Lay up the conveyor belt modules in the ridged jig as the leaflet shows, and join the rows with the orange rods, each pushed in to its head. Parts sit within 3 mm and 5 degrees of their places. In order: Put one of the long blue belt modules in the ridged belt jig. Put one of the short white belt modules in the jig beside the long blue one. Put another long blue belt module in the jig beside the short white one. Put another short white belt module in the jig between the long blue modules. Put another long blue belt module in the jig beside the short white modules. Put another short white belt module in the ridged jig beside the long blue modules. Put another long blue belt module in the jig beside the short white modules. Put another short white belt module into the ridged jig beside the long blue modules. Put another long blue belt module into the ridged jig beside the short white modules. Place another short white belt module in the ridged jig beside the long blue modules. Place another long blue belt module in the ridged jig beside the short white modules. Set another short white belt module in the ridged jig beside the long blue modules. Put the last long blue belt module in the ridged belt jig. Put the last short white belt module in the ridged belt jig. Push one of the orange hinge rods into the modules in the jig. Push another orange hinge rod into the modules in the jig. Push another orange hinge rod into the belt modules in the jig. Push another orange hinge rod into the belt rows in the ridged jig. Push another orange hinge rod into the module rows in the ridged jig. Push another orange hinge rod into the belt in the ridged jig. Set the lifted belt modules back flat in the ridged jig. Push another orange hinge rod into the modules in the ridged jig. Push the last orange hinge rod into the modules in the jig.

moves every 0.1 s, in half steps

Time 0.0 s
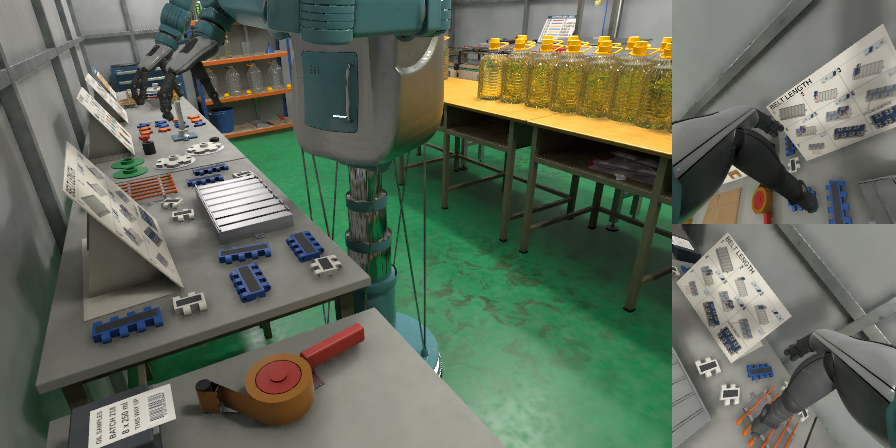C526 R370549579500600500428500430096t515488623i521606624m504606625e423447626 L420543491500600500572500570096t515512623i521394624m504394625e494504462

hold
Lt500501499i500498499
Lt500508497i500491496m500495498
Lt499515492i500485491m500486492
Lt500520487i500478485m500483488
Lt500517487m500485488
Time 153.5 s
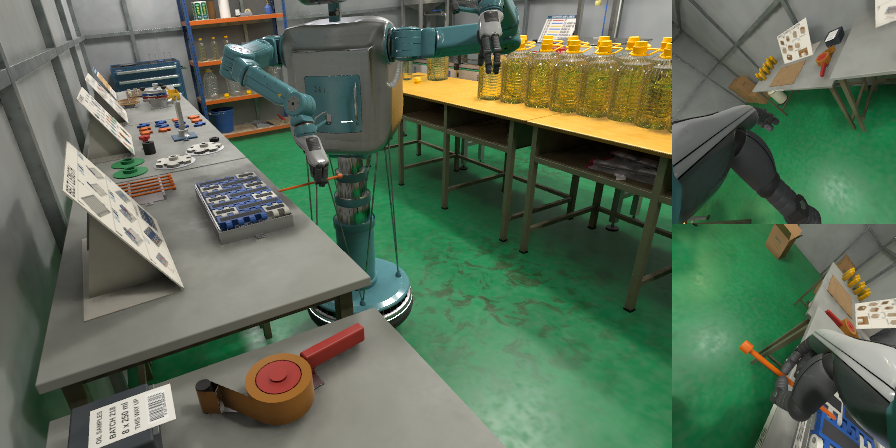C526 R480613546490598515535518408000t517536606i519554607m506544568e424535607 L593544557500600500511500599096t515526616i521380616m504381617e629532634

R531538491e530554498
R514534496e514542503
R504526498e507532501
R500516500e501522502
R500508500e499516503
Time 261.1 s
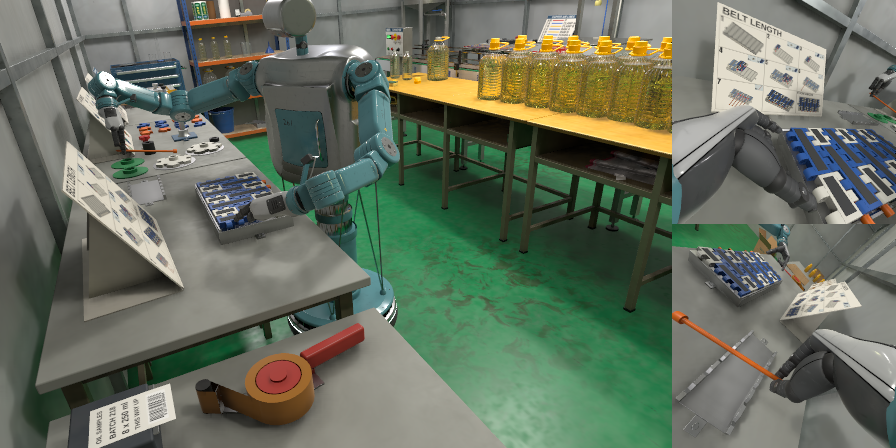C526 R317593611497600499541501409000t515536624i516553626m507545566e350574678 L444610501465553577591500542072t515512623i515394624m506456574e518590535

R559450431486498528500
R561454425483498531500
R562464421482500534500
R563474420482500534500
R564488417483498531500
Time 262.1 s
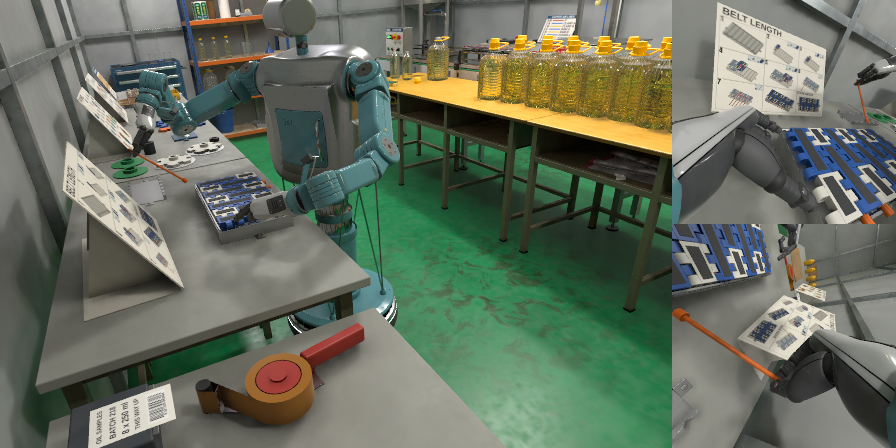C526 R349585565448582476541500409000t516536624i516553626m507545566e353582659 L444610501465553577591500542072t515512623i515394624m506456574e518590535

R527532458
R513534479
R504528494 L501500502
R500518500498498501500
hold
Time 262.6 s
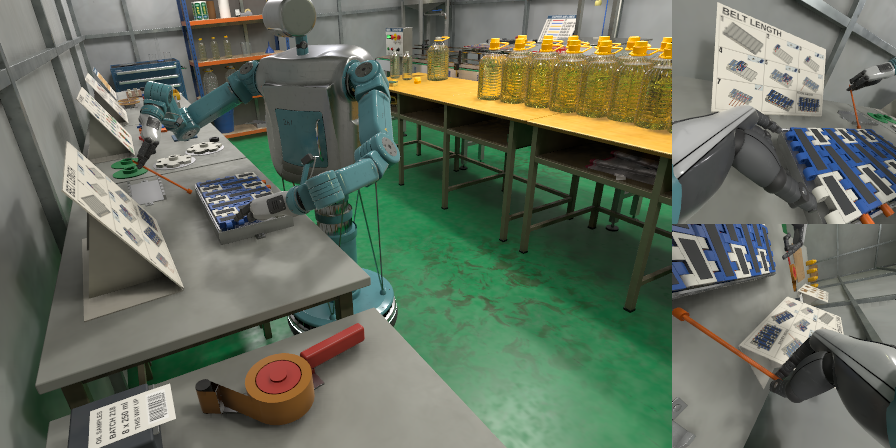C526 R351591561447581475542500409000t516536624i516553626m507545566e356585655 L444610501465553577591500542072t515512623i515394624m506456574e519590535

R500502500
hold
hold
hold
hold
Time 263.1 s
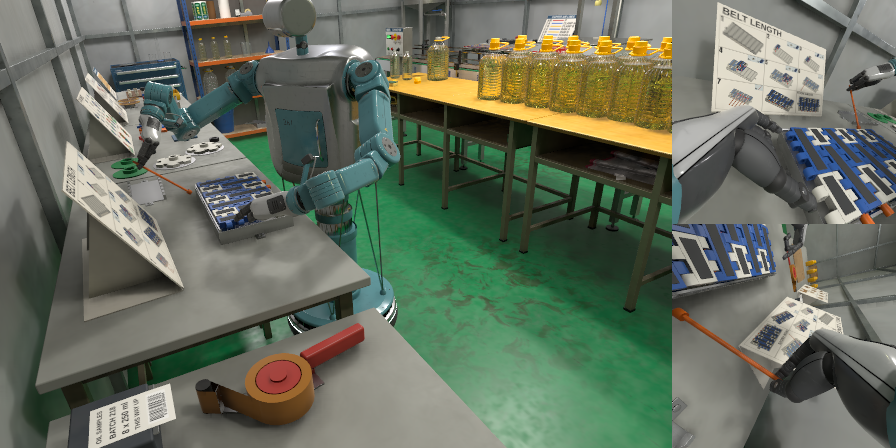C526 R351591561447581475542499409000t516536624i516553626m507545566e356586655 L444610501465553577591500542072t515512623i515394624m506456574e519590535

hold
hold
hold
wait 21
R505504502500502500500
R511510504501502502500
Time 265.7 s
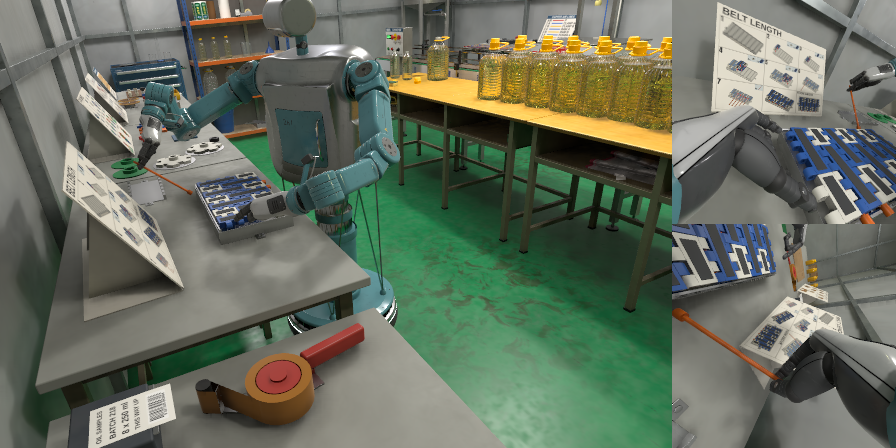C526 R352592561447581476541500409000t516536624i516553626m507545566e356586655 L444610501465553577591500542072t515512623i515394624m506456574e519590535

R516512506
R516508506
R516500506502500495500
R514490507505500491500
R517482508507500486500
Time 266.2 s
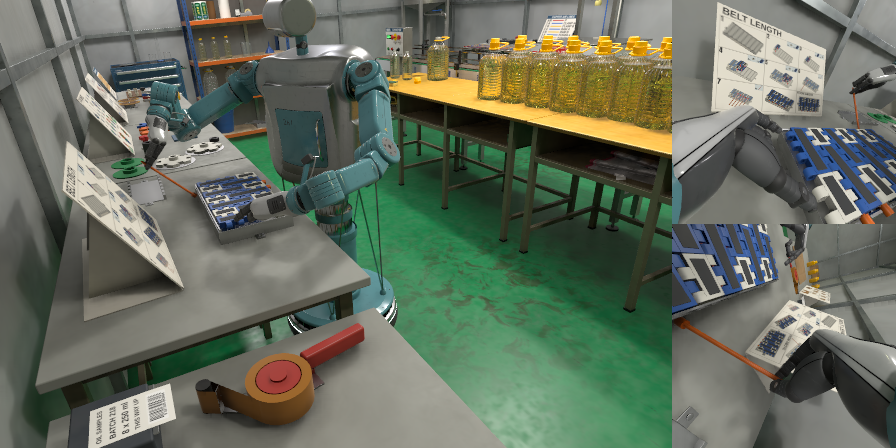C526 R356592563450584478541500409000t516536624i516553626m507545566e356587655 L444610501465553577591500542072t515512623i515394624m506456574e519590535

R517480508509500481500
R519480509510500478500
R521478508510500478500
R524478509510500478500t500504499
R524480511510500478500
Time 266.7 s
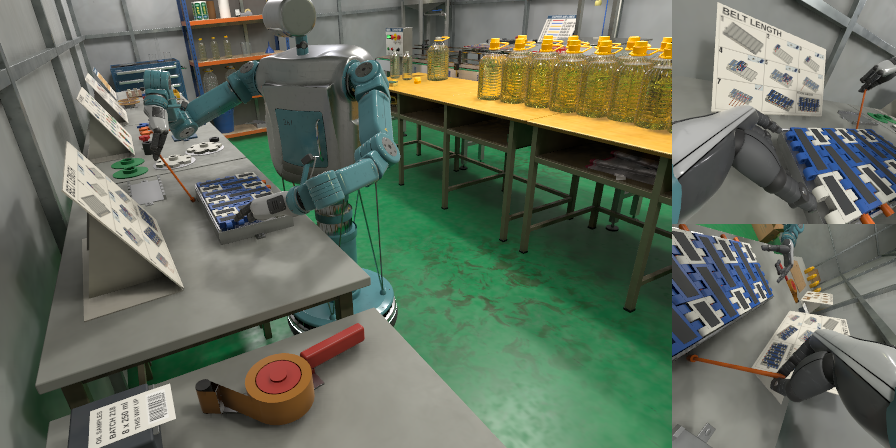C526 R363587566468594486541500409000t516539624i517550625m507545566e356583651 L444610501465553577591500542072t515512623i515394624m506456574e519590535

R524484511510500478500
R519486509509502481500
R511492506
hold
hold
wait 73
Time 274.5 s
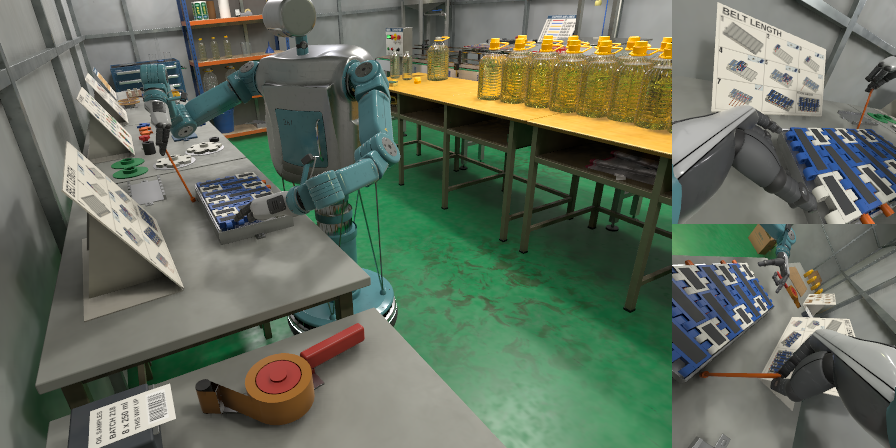C526 R367585568478597490541500409000t516539624i517550625m507545566e356581648 L444610501465553577591500542072t515512623i515394624m506456574e519590535

R503500501500498496500
R503500503501498493500
R505502502503498492500
R508502503505500491500
R509502505504500489500
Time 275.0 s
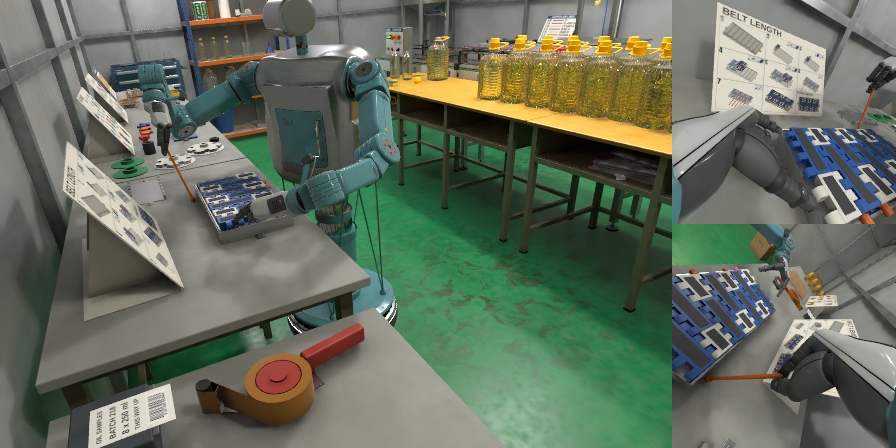C526 R368585569483598492542500409000t516539624i517550625m507545566e356582648 L444610501465553577591500542072t515512623i515394624m506456574e519590535

R509502507506500489500
R509504507506500489500
R509502505504500489500
R506502504505500491500
R506504504505500491500
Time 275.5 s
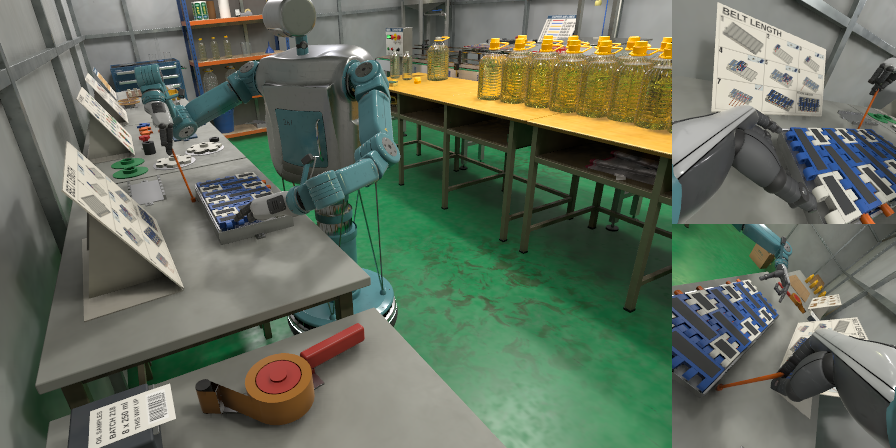C526 R371586570493600497542500409000t516539624i517550625m507545566e356582647 L444610501465553577591500542072t515512623i515394624m506456574e519590535

R506502504503500492500
R505500502502500495500
R503500501
hold
R500500500
Rt500504499
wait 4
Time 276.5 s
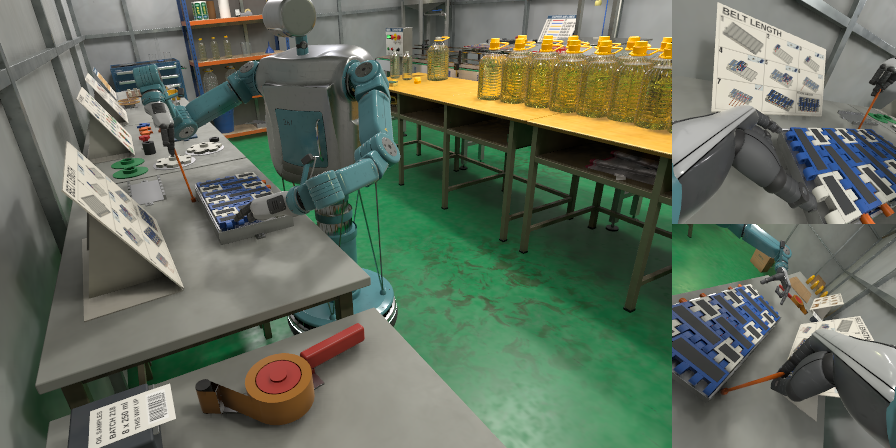C526 R372586571497600498542500409000t515540624i517550625m507545566e356582647 L444610501465553577591500542072t515512623i515394624m506456574e519590535

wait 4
Ri501495498
hold
hold
hold
Rt500502499i500497499
Rm500499501
hold
hold
Rt501503500m500500501
Rt501504499i501495498
Rm500501500
Rm500500499
hold
Rm500500499
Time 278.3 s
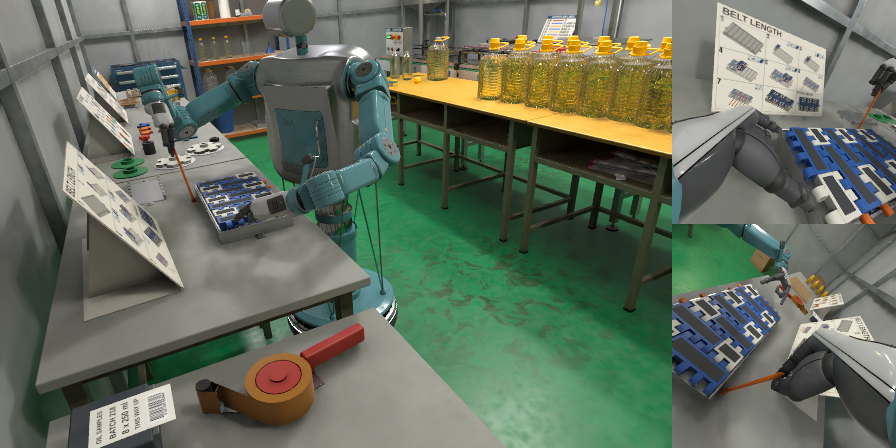C526 R372586571497600498542500409000t515539624i517550625m507544567e356582647 L444610501465553577591500542072t515512623i515394624m506456574e519590535

hold
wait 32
R503500501499500503500
hold
R503500503
R503500503
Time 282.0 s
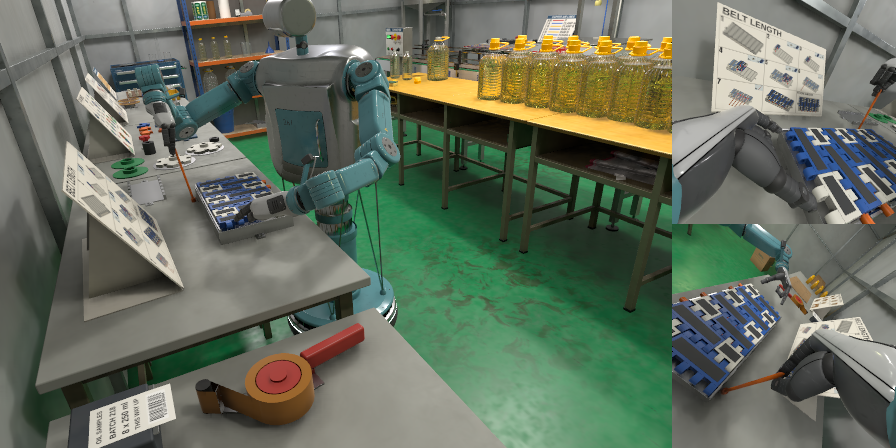C526 R372586571495600498542500409000t515539624i517550625m507544566e356582647 L444610501465553577591500542072t515512623i515394624m506456574e519590535

R503500503
R503500503
R505500502501502497500
hold
R503500501
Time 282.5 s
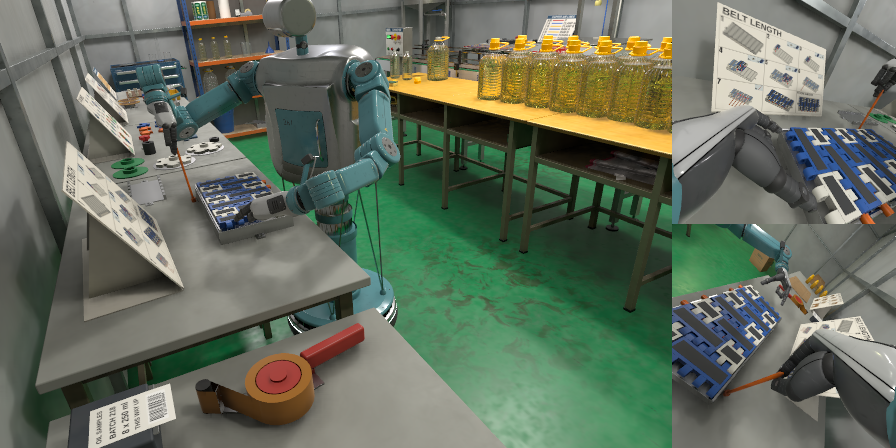C526 R373586572497600498541500409000t515539624i517550625m507544566e357583648 L444610501465553577591500542072t515512623i515394624m506456574e519590535

R503500501
R503500503
R503500503
R503500503
R503500501
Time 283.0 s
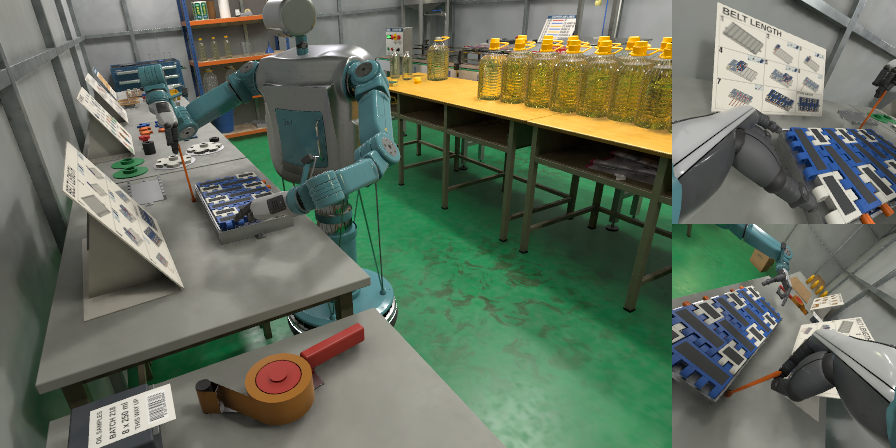C526 R374586572497600498541500409000t515539624i517550625m507544566e357583648 L444610501465553577591500542072t515512623i515394624m506456574e519590535

R503500501t500503499i500497499
R503500501m500500501
R503500503
R503500503
R503500501t501502499i501497499m500500501
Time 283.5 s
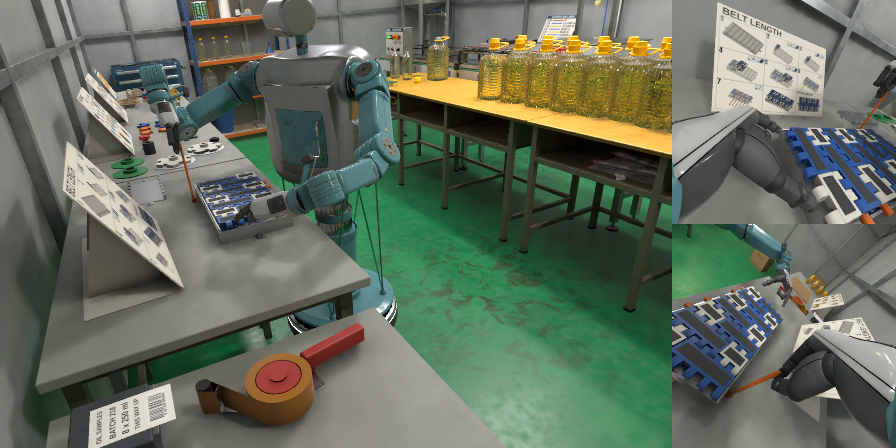C526 R375586573497600498541500409000t515539624i517551625m507544567e357583648 L444610501465553577591500542072t515512623i515394624m506456574e519590535

R503500501
hold
R503500501
hold
hold
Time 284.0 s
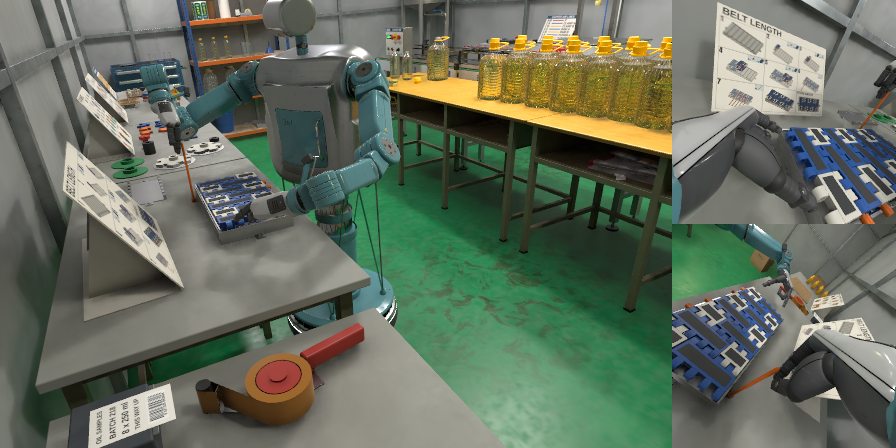C526 R376586573497600498541500409000t515539623i517551625m507544568e357583648 L444610501465553577591500542072t515512623i515394624m506456574e519590535

hold
hold
hold
hold
Ri500497499
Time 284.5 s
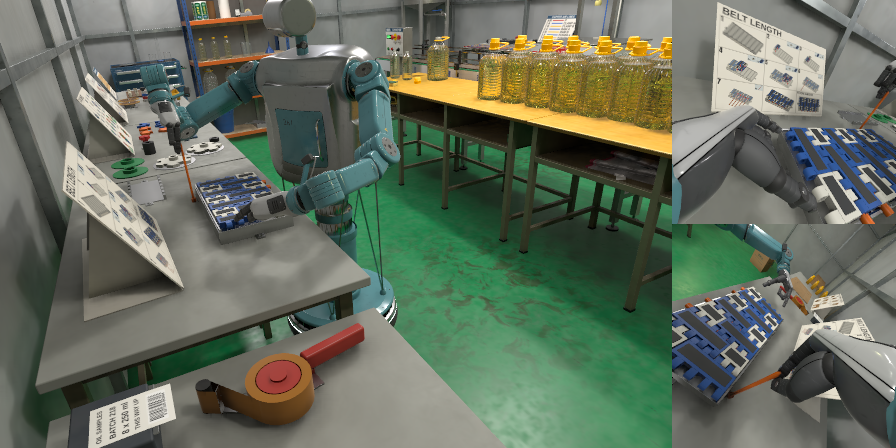C526 R376586573497600498541500409000t515539623i517551625m507544568e357583648 L444610501465553577591500542072t515512623i515394624m506456574e519590535

hold
hold
hold
hold
hold
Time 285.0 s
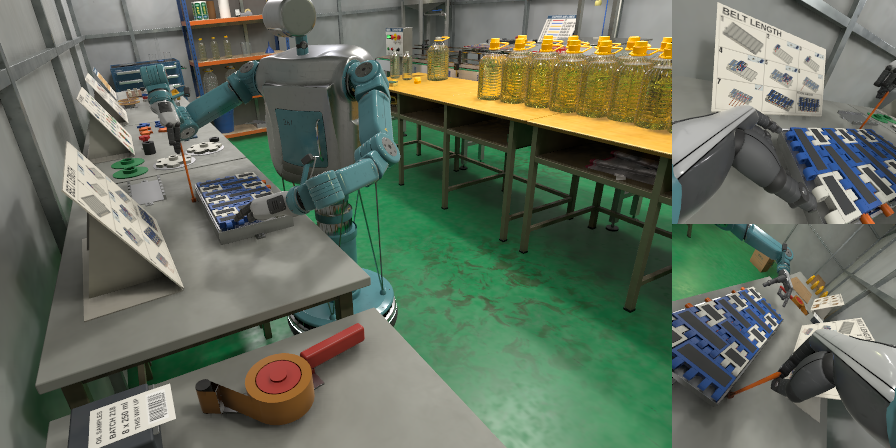C526 R376586573497600498541500409000t515539623i517550625m507544568e357583648 L444610501465553577591500542072t515512623i515394624m506456574e519590535

hold
hold
hold
hold
hold
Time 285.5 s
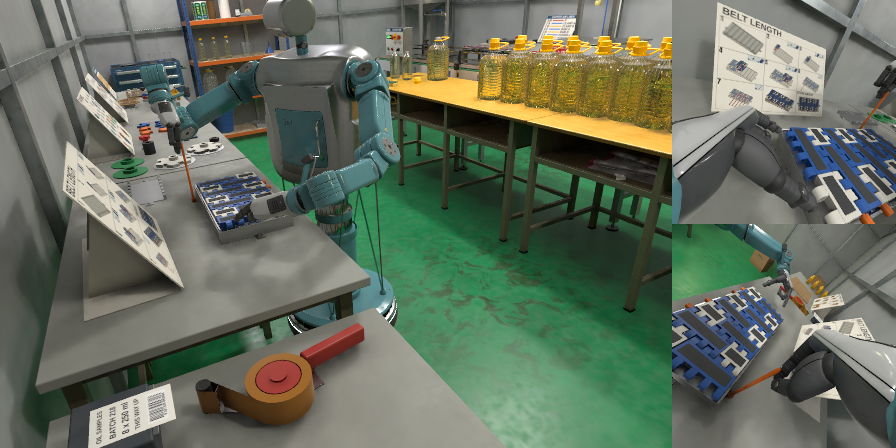C526 R376586573497600498541500409000t515539623i517550625m507544568e357583648 L444610501465553577591500542072t515512623i515394624m506456574e519590535

hold
hold
hold
hold
hold
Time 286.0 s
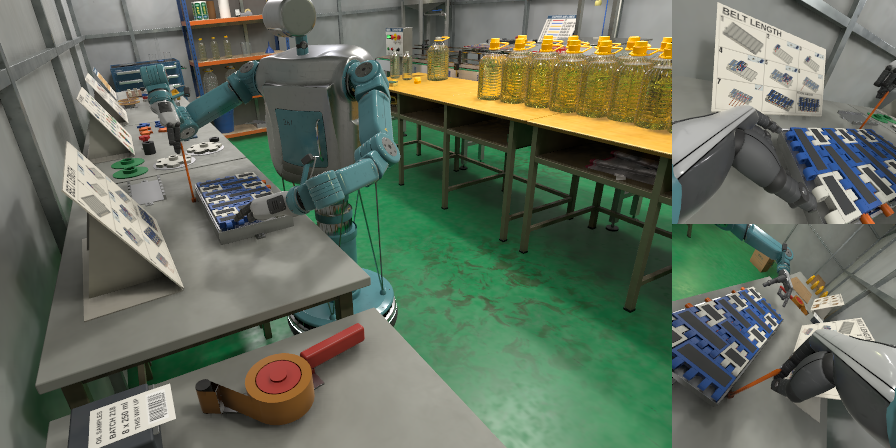C526 R376586573497600498541500409000t515539623i517550625m507544568e357583648 L444610501465553577591500542072t515512623i515394624m506456574e519590535

hold
hold
hold
hold
hold
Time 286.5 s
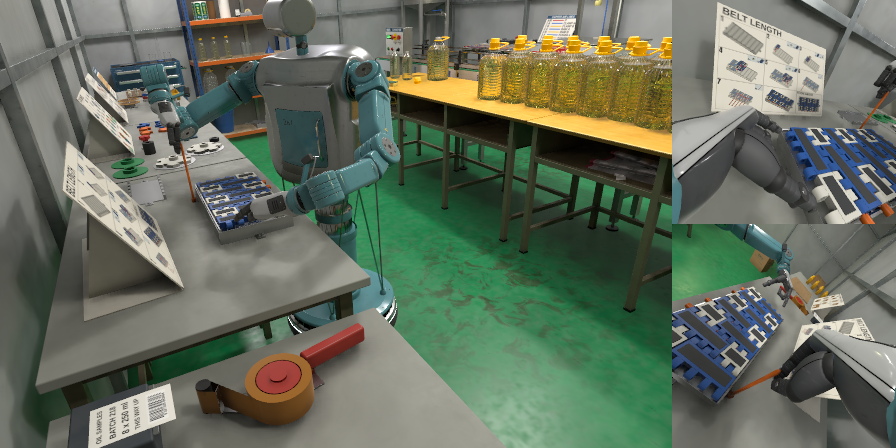C526 R376586573497600498541500409000t515539623i517550625m507544568e357583648 L444610501465553577591500542072t515512623i515394624m506456574e519590535

hold
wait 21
R495496498
R489492494
R484478494501498497500
R485466496502498495500
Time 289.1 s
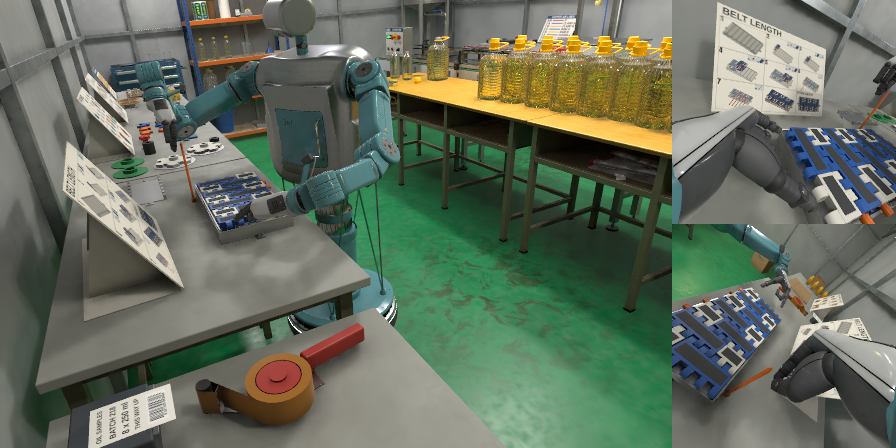C526 R373583572498600499542500409000t515539623i517550625m507544568e356582647 L444610501465553577591500542072t515512623i515394624m506456574e519590535

R494458501502500495500
R504458505503500497500e492468491
R509466505e490470498
R507480506e491478504
R503492503e495490504
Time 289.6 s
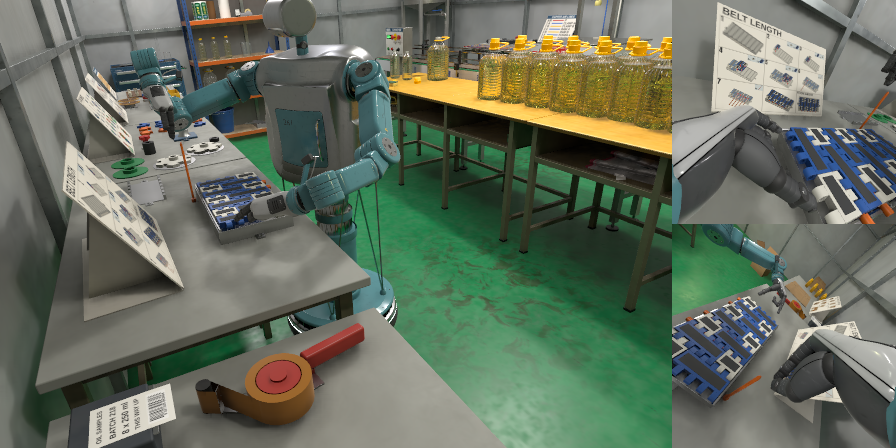C526 R374574573500600500542500409000t515539623i517550625m507544568e354574645 L444610501465553577591500542072t515512623i515394624m506456574e519590535

hold
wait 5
Rt500501500i501500500
Rt500492502i499512503m499499510
Rt499476504i499531504m498508535
Rt500457501i504547500m499535552
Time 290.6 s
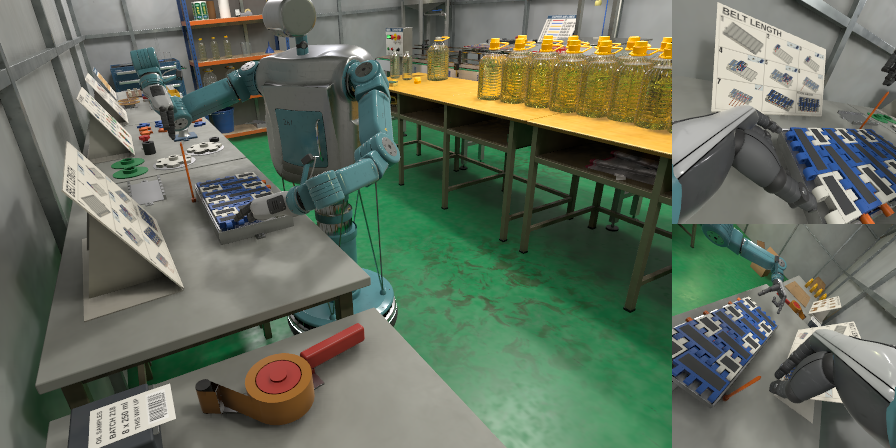C526 R374574573500600500542500409007t515531626i516563628m506542580e354574645 L444610501465553577591500542072t515512623i515394624m506456574e519590535

Rt501461499i506541497m500559545
Rt501474497m502554523
Rt500485497i504513497m502532505
Ri502506498m501513500
hold
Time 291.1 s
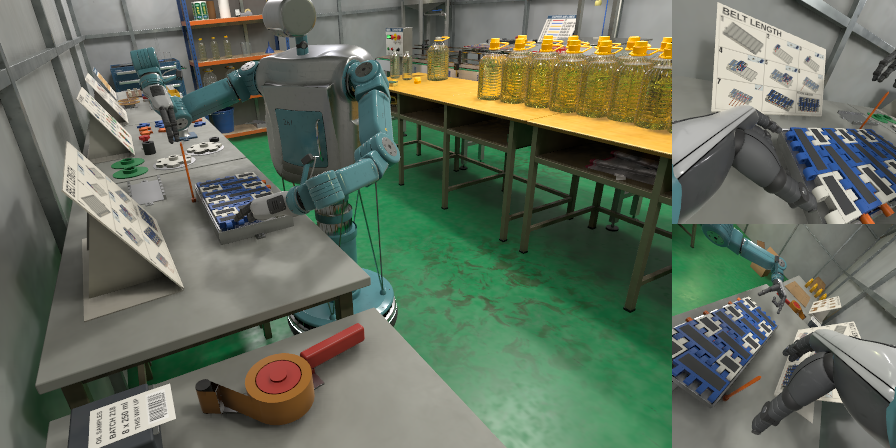C526 R374574573500600500542500409096t515489623i523604625m506604626e354574645 L444610501465553577591500542072t515512623i515394624m506456574e519590535

hold
hold
hold
R505502502t500509501i501491501m500494499
R509502505t500515501i501485501m500489499
R511504506t500514502i500486501m500489500
